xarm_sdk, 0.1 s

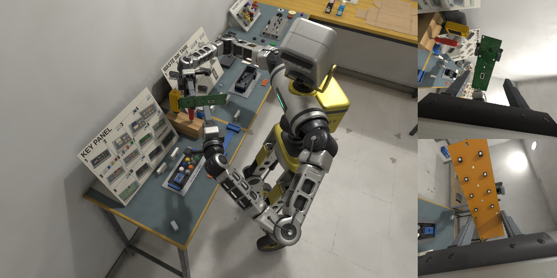R 436 -67 1193, -1 100 -5, -2 5 100, 57. L 400 31 1200, 0 -100 0, 0 0 100, 74. Base. Camera 519 721 1960, -12 -61 -78, -99 16 2
right.set_servo_cartesian([436.5, -66.7, 1192.6, 92.8, 1.1, -179.2])
right.set_gripper_position(442)
left.set_servo_cartesian([400.1, 30.6, 1200.1, 90.2, 0.1, 0.2])
left.set_gripper_position(575)
base.move(0.0, 0.0, 0.0)

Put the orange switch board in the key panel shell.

right.set_servo_cartesian([439.5, -66.2, 1199.1, 90.5, -0.6, -179.7])
right.set_gripper_position(396)
left.set_servo_cartesian([399.9, 30.8, 1199.8, 90.3, 0.0, 0.2])
base.move(-0.2, 0.0, 0.0)
